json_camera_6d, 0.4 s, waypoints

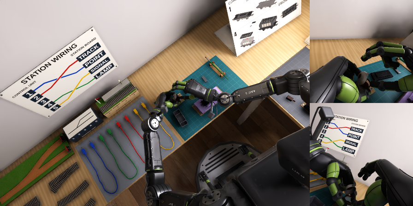R 112 -50 1069, -67 10 74, -61 -63 -48, 55, tips 13 10 124, 23 79 126, 6 79 125, -10 40 67, -21 39 60. L 108 -23 1102, 82 -12 56, 36 86 -35, 13, tips 18 -27 124, 17 -64 125, 7 -45 63, -10 -42 56, -22 -42 51. Base. Camera 1825, -16 -33 -93
{"right": {"position": [0.112, -0.050, 1.069], "rotation": [-0.418, 0.770, -0.481, -0.613, -0.630, -0.477], "gripper": 0.055, "thumb": [0.013, 0.010, 0.124], "index": [0.023, 0.079, 0.126], "middle": [0.006, 0.079, 0.125], "ring": [-0.010, 0.040, 0.067], "little": [-0.021, 0.039, 0.060]}, "left": {"position": [0.108, -0.023, 1.102], "rotation": [0.443, -0.494, -0.748, 0.364, 0.862, -0.354], "gripper": 0.013, "thumb": [0.018, -0.027, 0.124], "index": [0.017, -0.064, 0.125], "middle": [0.007, -0.045, 0.063], "ring": [-0.010, -0.042, 0.056], "little": [-0.022, -0.042, 0.051]}, "base": [0.000, 0.000, 0.000]}

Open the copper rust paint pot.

{"right": {"position": [0.124, -0.053, 1.062], "rotation": [-0.420, 0.769, -0.483, -0.612, -0.632, -0.475], "gripper": 0.047, "thumb": [0.015, 0.016, 0.124], "index": [0.023, 0.079, 0.126], "middle": [0.006, 0.080, 0.125], "ring": [-0.010, 0.040, 0.067], "little": [-0.021, 0.039, 0.060]}, "left": {"position": [0.110, -0.021, 1.104], "rotation": [0.447, -0.499, -0.742, 0.358, 0.860, -0.363], "gripper": 0.000, "thumb": [0.015, -0.045, 0.119], "index": [0.018, -0.048, 0.119], "middle": [0.007, -0.045, 0.063], "ring": [-0.010, -0.044, 0.055], "little": [-0.021, -0.041, 0.052]}, "base": [0.000, 0.000, 0.000]}
